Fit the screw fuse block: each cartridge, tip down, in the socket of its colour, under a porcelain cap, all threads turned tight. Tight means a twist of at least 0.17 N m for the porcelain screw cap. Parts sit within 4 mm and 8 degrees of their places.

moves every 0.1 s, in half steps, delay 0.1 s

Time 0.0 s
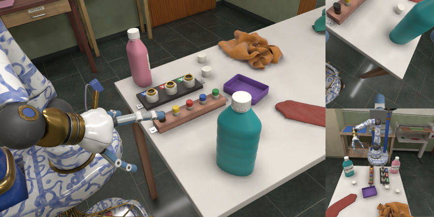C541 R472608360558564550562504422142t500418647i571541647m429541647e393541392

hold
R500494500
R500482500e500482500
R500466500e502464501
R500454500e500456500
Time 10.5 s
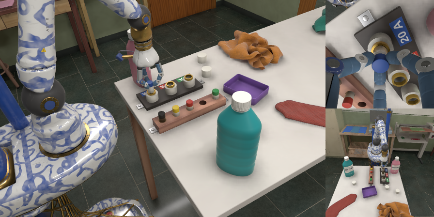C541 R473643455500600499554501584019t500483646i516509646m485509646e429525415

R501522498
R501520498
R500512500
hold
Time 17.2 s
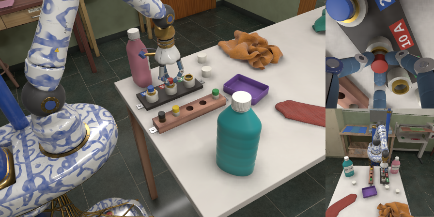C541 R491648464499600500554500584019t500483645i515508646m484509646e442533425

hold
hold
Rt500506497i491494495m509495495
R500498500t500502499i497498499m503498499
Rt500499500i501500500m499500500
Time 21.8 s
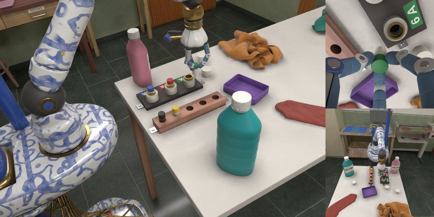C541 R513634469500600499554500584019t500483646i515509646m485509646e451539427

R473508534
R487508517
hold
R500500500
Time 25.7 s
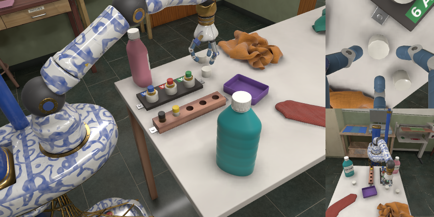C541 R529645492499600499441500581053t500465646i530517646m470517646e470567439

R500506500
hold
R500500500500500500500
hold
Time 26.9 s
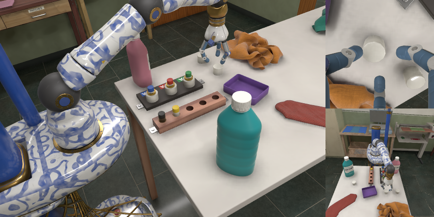C541 R542647497500600499437500577053t500465646i530517646m470517646e483567443

hold
hold
hold
hold
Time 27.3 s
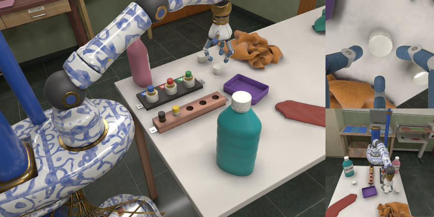C541 R543646497500600499436500577053t500465646i530517646m470517646e484567444

hold
hold
R499500498
R496510491
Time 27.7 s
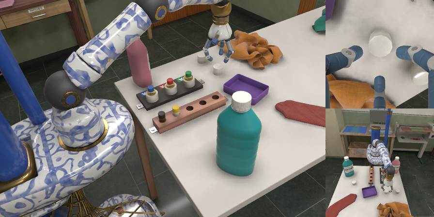C541 R543647497500600499436500577053t500465646i530517646m470517646e484567444

R494522484
R494534486
R497540495
R498536499
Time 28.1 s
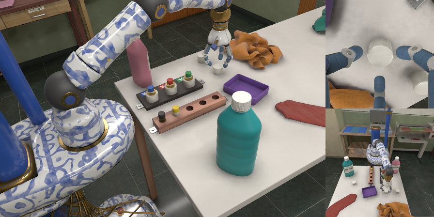C541 R542653495500600499436500577053t500465646i530517646m470517646e485567443

R500524500
R500512500
hold
R500500500
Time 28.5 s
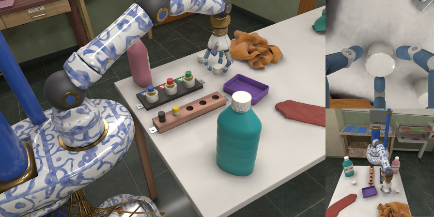C541 R542657495500600499436500577053t500465646i530517646m470517646e485568443

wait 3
R500502500t500505500i497498500m504498500
Rt500510500
R500502500t500504500i497498500
Rt500504500i497498500m504498500
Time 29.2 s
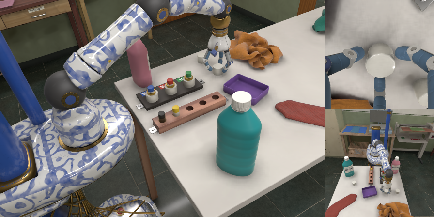C541 R542657495500600499436500577045t500471646i527516646m473516646e485568443

Rt500502500i497498500
R500498500i497498500m503498500
R500484500500496500500t500502499i497498499m503498499
R498468499500490500500t500510496i488493495m513493495
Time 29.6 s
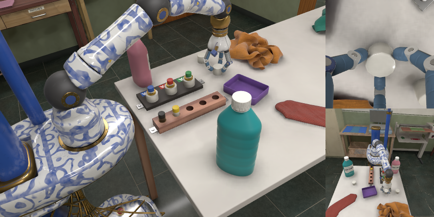C541 R542657495500600499436500577041t500473647i526515646m475514647e485568443

R498454499500470500500t500517493i479488490m521488490
R497444497500446500500t500519492i477487488m524487488
R488432492500426500500
R476428483501416498500
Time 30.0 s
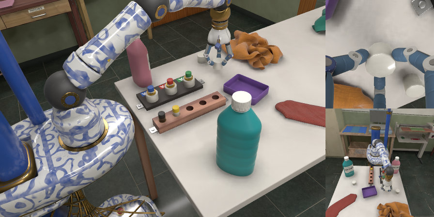C541 R541646494500600499417500556037t500475646i524514645m476513646e484563440

R458438473502412499500
R444454463501408498500
R433474457500408500500
R430488454500410500500
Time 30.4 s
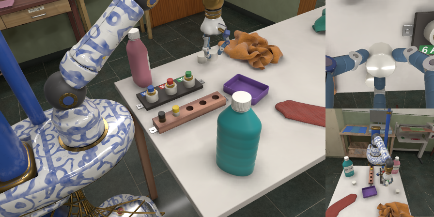C541 R532635488501600500400501493037t500475646i524514645m476514646e478548428

R428496454500410500500
R428498454498412501500
R435500458498420501500
R446504465499432504500e505492439
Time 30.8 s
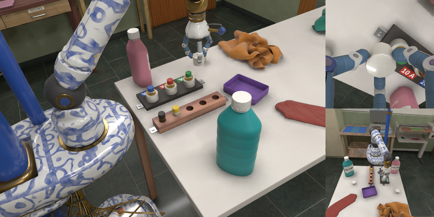C541 R517634479501600500425501434037t500475646i524514645m476514646e471538417

R462510474499448504500e534516433
R478510481499464502500e542528442
R490508493499482502500e531524465
Re520518483
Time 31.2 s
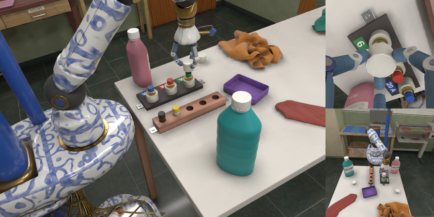C541 R510636474500600500452500412037t500475646i524514645m476514646e477542406

hold
hold
R500500500500500500500
hold
R500500500500498500500
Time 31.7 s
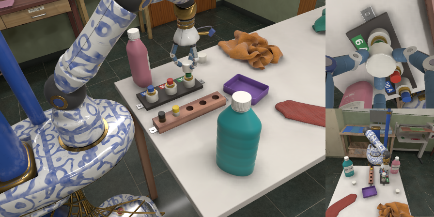C541 R509636474500600499453499412037t500475646i524514645m476513646e479543405

R500504500500494500500e509508496
R501510502500488500500e519518491
R501518502500484500500e532534484
R501522502500480500500e542546479
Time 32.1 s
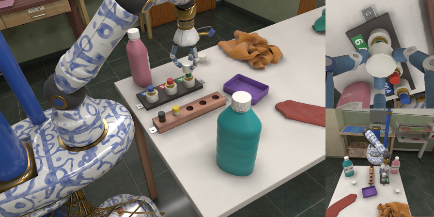C541 R510638474500600499459499409037t500475646i524514645m476513646e482547404

R500520500500482500500e540546478
R501514498500486500500e530538482
R500510500501490498500e520526487
R500508500500494500500e512518493
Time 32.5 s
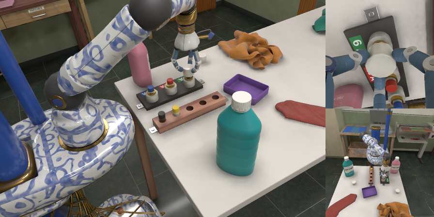C541 R510642474500600499470499405037t500475646i524514645m476513646e489555400

R500510500e507512498
R500514500500502500500
R500508500500516500500
R500502500500536500500
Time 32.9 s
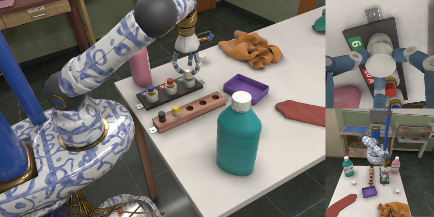C541 R510644475500600499470499405037t500475646i524513645m476513646e490556400

R502502499500568500500
R502502499500594500500
R502502499498604499500i478489490m524488488
R502502499498606499500e478472519
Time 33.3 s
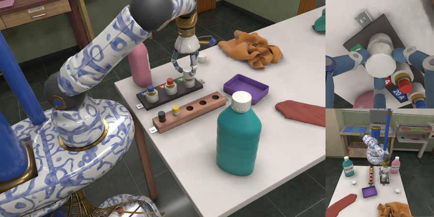C541 R510644474500600500425499434037t500475646i524513645m476513646e486551403

R502500499498608499500
R501502498500608500500
R501502498498608499500
R501502498498608499500e477478520
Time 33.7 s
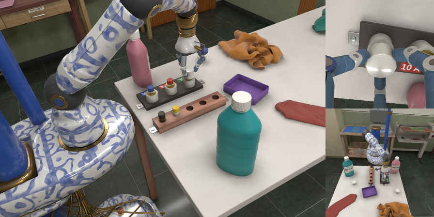C541 R510644474500600500400500507037t500475646i524514645m477514646e481545407

R501502498498608499500
R501502498500606500500
R501502498500608500500
R501502498498608499500
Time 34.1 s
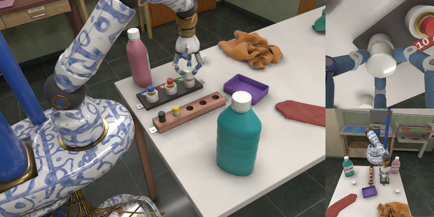C541 R510644474500600500435500576037t500475646i525514646m477514646e476541412

R500502500498608499500t500516493i476489489m523486488
R500502500500608500500
R500502500499608502500e484492520
R500502500499606502500
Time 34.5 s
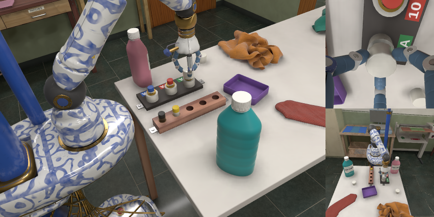C541 R510644474500600500508500600037t500475646i525514646m477514645e471538417

R500502500498608499500
R500502500498606499500
R499502502500608500500
R500502500499610502500
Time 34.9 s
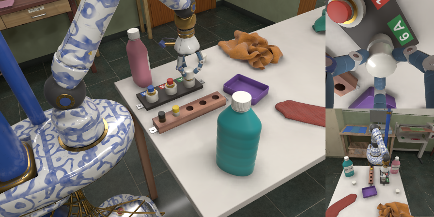C541 R509644474501600499576500565037t500475646i524513646m477513645e466536422

R501502502499608502500
R501502502500608500500e489498517
R502502501500608500500
R502504501500608500500
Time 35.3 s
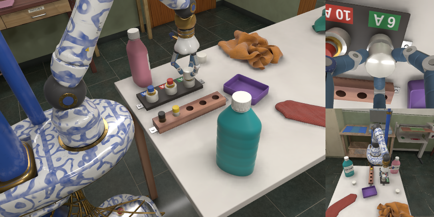C541 R509644474500600499599500490037t500474646i524513646m477513645e463535426

R501504502500608500500
R501502502500608500500
R501502502500608500500
R501504502500608500500
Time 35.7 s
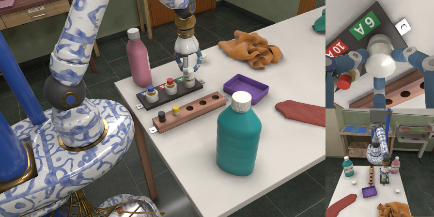C541 R509644474500600499563499422037t500474646i523514646m476513645e459535430

R502504501500606500500
R502504501500606500500
R502504501500608500500m524489488e491502516
R504504501500608500500
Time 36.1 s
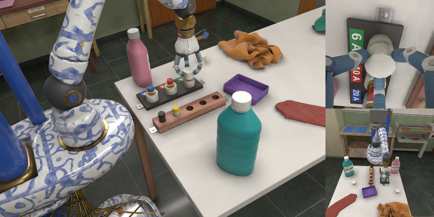C541 R510645474500600499489499401037t500475646i523514646m476513645e457535434

R504504501500608500500
R502504501500606500500e474508538
R502506501499594502500e456516566
R502508499499578502500
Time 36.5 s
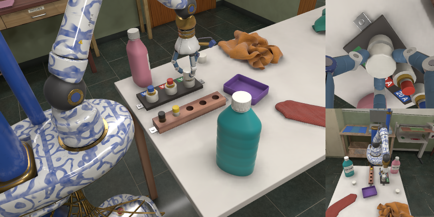C541 R510645474500600500422500437037t500475646i523514646m476514645e451536442

R502508499498568499500e423556619
R502508499498564499500e415588633
R502508499499558498500i480487490e421618633
R504504501499538498500e448596591
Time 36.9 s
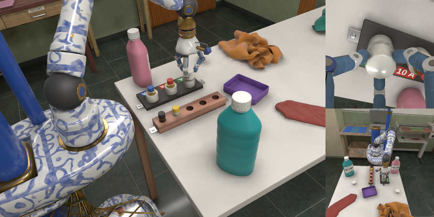C541 R510645474499600500401499483037t500476645i522515645m475514645e435552467

R503504503
hold
Ri477487489
Rt500512495i481489491m520489491
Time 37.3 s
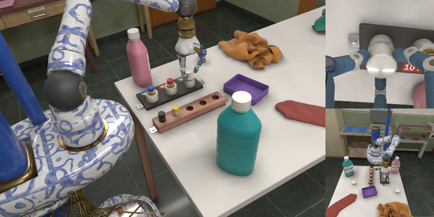C541 R510644474500600499400500494037t500476645i524515646m477515645e432558472

R502502501t500505498i493496497m508496497
R500500500t500499500i500500501m500500501
Rt500499500i501500500m499500500
Rt500498500i501500500m499501500
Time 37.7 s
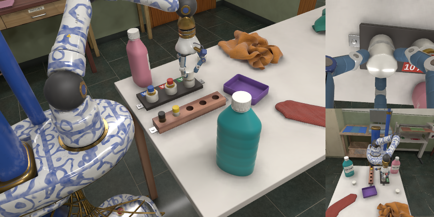C541 R510644474500600499400500494042t500474646i526516646m475516646e432558472

Rt500498500i501500500m498501500
R499502498500498500500t500494500i503502500m496502500
R499500498500486500500t500493500i504502500m495502500
R500500500500468500500m496501500
R499500502500438500500t500497501i502500500m499500500e505486489
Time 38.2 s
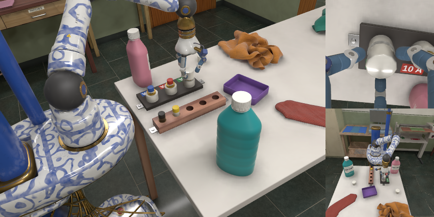C541 R510644474500600499402500483052t500467646i529518646m470518646e432556471

R498500501500410500500t500498501
R498498499500394500500m500499501
R498498499500392500500
R498500499500392500500e512472474
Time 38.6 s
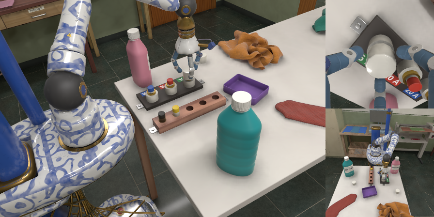C541 R510644474500600499438499422053t500466647i530517646m470517647e435551466

R498500499500394500500
R500498500500394500500
R500498500502392501500
R498498499502392501500
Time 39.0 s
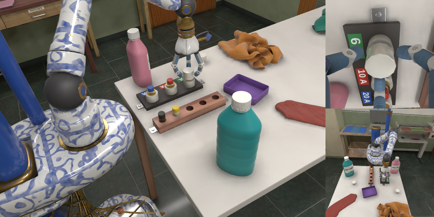C541 R509644474500600499512499401053t500466647i530517646m470517647e438545460

R499500498501394498500e512480474
R499500498501392498500
R501498498500392500500
R501498498500394500500
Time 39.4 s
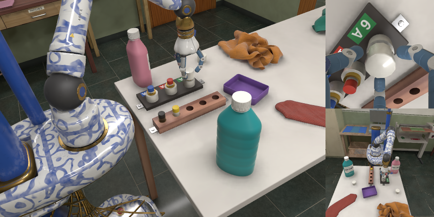C541 R509644474500600499579499438053t500466647i530517646m470517647e442541454

R501500498500392500500
R500500500500392500500
R500498500500392500500
R501498498500392500500e514492479
